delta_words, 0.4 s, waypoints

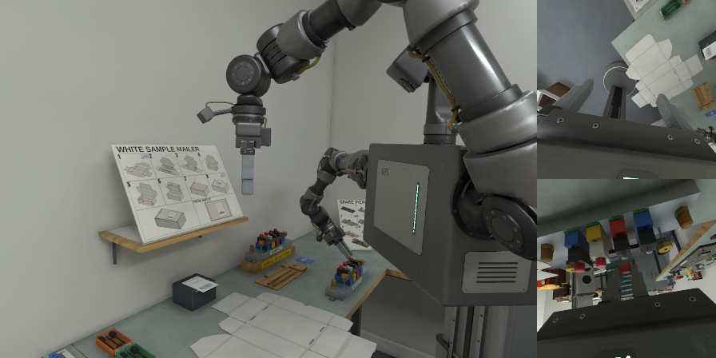R 363 480 1314, 58 70 -41, 58 0 82, 17. L -41 88 630, 0 100 0, -8 0 100, 110. Camera 605, 0 12 99, 100 -3 0

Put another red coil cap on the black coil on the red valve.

R right 1 down 4 away 1 tipaway 0 close 9 L right 0 tipaway 0
